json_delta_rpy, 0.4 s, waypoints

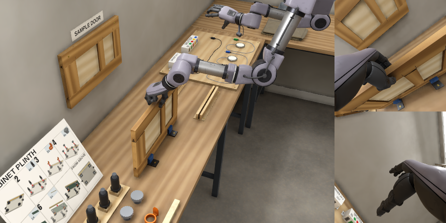R 391 -295 1223, 57 -59 -57, 76 12 64, 96, tips 15 -12 123, 26 105 124, 5 106 125, -16 106 122, -40 102 103. L 550 370 1101, 2 -1 -100, -98 20 -3, 14, tips 15 -33 123, 22 -62 125, 5 -62 124, -12 -43 56, -28 -40 51. Base. Camera 225 1600 2010, 18 -78 -60, -97 -23 1

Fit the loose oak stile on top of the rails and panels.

{"right": {"position": {"x": 0.0, "y": 0.0, "z": 0.5}, "thumb": {"thumb_x": 0.0, "thumb_y": 0.1, "thumb_z": 0.0}}, "left": {"position": {"x": -0.4, "y": -0.2, "z": -15.4}, "rotation": {"roll": -0.1, "pitch": -0.2, "yaw": -0.5}, "grip": 0.00, "thumb": {"thumb_x": 4.2, "thumb_y": -32.9, "thumb_z": -16.0}, "index": {"index_x": -1.0, "index_y": 18.0, "index_z": -7.0}, "middle": {"middle_x": 0.0, "middle_y": 17.1, "middle_z": -9.0}, "ring": {"ring_x": 0.1, "ring_y": 0.3, "ring_z": 0.3}, "little": {"little_x": 0.2, "little_y": -0.1, "little_z": -0.1}}, "base": {"forward": -0.1, "left": -0.2, "turn_left": 0.0}}
